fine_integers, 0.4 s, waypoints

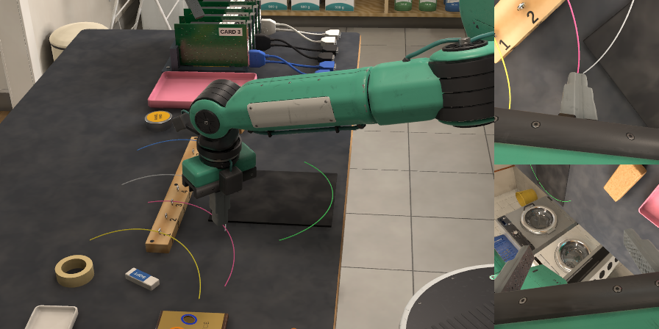R 536 -467 252, -9 72 -69, -7 -69 -72, 110. L 715 -45 36, 1 -11 -99, -100 -9 0, 0. Camera 1158 991 795, -37 -78 -51, -89 46 -5
53628,-46668,25173,-23315,379,1416,11000,71547,-4504,3551,22663,-20675,1203,0

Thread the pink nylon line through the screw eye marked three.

53630,-46645,25184,-23310,378,1416,11000,73648,-9108,3302,24742,-18237,1523,0
